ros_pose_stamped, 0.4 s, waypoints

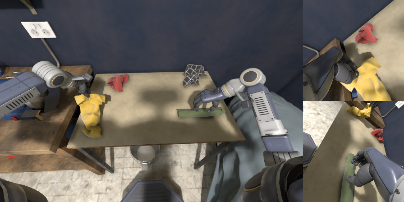R 455 -286 901, -1 0 -100, 25 97 0, 40, tips 15 19 125, 21 74 125, 4 74 125, -12 75 122, -28 77 109. L 563 298 943, 0 0 -100, -100 -1 0, 0, tips 14 -30 124, 18 -44 123, 3 -46 125, -13 -47 121, -27 -49 109. Base. Head -3 50. Camera 110 -4 1400, 64 -3 -77, -5 -100 0
right_pose: {position: {x: 0.4551, y: -0.2863, z: 0.9010}, orientation: {x: -0.125, y: -0.992, z: -0.001, w: 0.003}}
right_gripper: {position: 0.0402}
right_thumb: {thumb_x: 0.0150, thumb_y: 0.0189, thumb_z: 0.1246}
right_index: {index_x: 0.0209, index_y: 0.0742, index_z: 0.1254}
right_middle: {middle_x: 0.0040, middle_y: 0.0740, middle_z: 0.1250}
right_ring: {ring_x: -0.0123, ring_y: 0.0752, ring_z: 0.1218}
right_little: {little_x: -0.0275, little_y: 0.0769, little_z: 0.1090}
left_pose: {position: {x: 0.5630, y: 0.2976, z: 0.9428}, orientation: {x: 0.709, y: -0.705, z: -0.001, w: 0.002}}
left_gripper: {position: 0.0002}
left_thumb: {thumb_x: 0.0137, thumb_y: -0.0298, thumb_z: 0.1236}
left_index: {index_x: 0.0179, index_y: -0.0442, index_z: 0.1231}
left_middle: {middle_x: 0.0032, middle_y: -0.0457, middle_z: 0.1249}
left_ring: {ring_x: -0.0126, ring_y: -0.0472, ring_z: 0.1215}
left_little: {little_x: -0.0272, little_y: -0.0492, little_z: 0.1095}
base: {forward: 0.0000, left: 0.0000, turn_left: 0.000}
head: {pan: -0.054, tilt: 0.872}

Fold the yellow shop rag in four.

right_pose: {position: {x: 0.4551, y: -0.2863, z: 0.9008}, orientation: {x: -0.125, y: -0.992, z: -0.001, w: 0.003}}
right_gripper: {position: 0.0401}
right_thumb: {thumb_x: 0.0146, thumb_y: 0.0191, thumb_z: 0.1245}
right_index: {index_x: 0.0209, index_y: 0.0741, index_z: 0.1254}
right_ring: {ring_x: -0.0120, ring_y: 0.0747, ring_z: 0.1223}
left_pose: {position: {x: 0.5776, y: 0.2980, z: 0.9264}, orientation: {x: 0.709, y: -0.705, z: 0.000, w: 0.000}}
left_gripper: {position: 0.0000}
left_thumb: {thumb_x: 0.0168, thumb_y: -0.0495, thumb_z: 0.1175}
left_index: {index_x: 0.0193, index_y: -0.0364, index_z: 0.1198}
left_middle: {middle_x: 0.0044, middle_y: -0.0413, middle_z: 0.1227}
left_little: {little_x: -0.0271, little_y: -0.0496, little_z: 0.1095}
base: {forward: -0.0001, left: 0.0002, turn_left: 0.000}
